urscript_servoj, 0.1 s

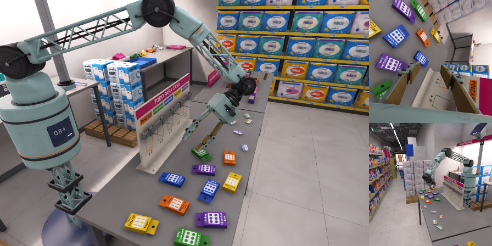R joints -22 69 67 -23 90 88, 783 163 1030, -46 -61 -64, -62 -29 73, 74. Torso joints 340. Base. Camera 1067 -562 1574, -36 79 -50, 91 41 -1
servoj([-0.3855, 1.2108, 1.1663, -0.4019, 1.5652, 1.5319])
rq_move(148)
set_torso([0.340])
set_base([0.000, 0.000, 0.0000])

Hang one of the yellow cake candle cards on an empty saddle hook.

servoj([-0.3817, 1.2138, 1.1232, -0.4582, 1.4622, 1.7384])
set_base([0.000, 0.000, 0.0001])
